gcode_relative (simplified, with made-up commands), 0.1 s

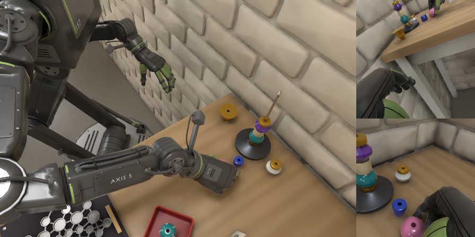R 530 -328 920, 18 45 -87, 93 -38 -1, 21, tips 15 22 125, 15 72 125, 6 43 74, -10 41 65, -22 39 59. L 288 -7 862, 16 -28 -95, -87 41 -27, 96, tips 15 12 123, 21 -106 124, 4 -106 125, -13 -107 122, -28 -104 102. Base. Camera 434 -613 1553, -6 56 -83, 99 11 1

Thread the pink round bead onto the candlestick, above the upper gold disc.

T1 G91 G1 X0.0 Y0.0 Z0.0 A0.0 B0.0 C0.0 S4.8
T1 M100 (thumb) 0.4 3.0 -0.6
T1 M100 (index) 0.5 -2.2 -0.4
T1 M100 (middle) 0.0 0.0 -1.0
T1 M100 (ring) 0.0 0.0 -1.0
T1 M100 (little) 0.0 0.0 -1.0
